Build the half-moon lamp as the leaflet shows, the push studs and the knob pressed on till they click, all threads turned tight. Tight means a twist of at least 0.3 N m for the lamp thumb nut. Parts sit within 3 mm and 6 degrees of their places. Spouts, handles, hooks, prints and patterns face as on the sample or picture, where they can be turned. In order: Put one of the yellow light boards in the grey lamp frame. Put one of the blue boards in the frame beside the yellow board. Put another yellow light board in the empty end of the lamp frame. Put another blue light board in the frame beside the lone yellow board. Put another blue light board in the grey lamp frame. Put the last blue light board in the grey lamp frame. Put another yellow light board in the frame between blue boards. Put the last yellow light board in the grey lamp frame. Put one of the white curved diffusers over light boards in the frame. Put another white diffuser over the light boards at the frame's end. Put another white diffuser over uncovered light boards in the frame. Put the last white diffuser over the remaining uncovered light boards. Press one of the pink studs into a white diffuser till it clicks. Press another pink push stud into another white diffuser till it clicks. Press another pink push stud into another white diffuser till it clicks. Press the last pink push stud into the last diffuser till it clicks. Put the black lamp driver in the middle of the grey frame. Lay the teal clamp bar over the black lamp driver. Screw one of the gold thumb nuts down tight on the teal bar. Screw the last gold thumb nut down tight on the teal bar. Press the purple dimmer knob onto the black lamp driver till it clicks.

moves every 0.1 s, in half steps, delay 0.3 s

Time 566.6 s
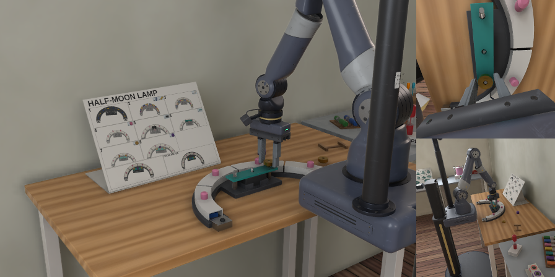C519 R544644595499600499415500553038e571508573

R502498499500398500500
R502498499500406500500
R502500499500440500500
hold
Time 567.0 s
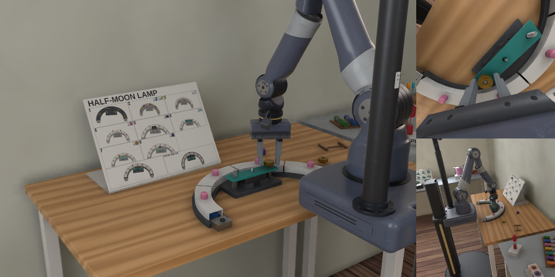C519 R544644595499600499403499477038e571509573

hold
R502498499501500502485
hold
R502500499500500500500
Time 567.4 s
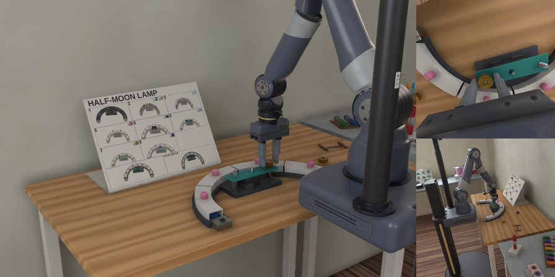C519 R544644595500600498417499444038e571509573

hold
hold
hold
R500500500500544500490
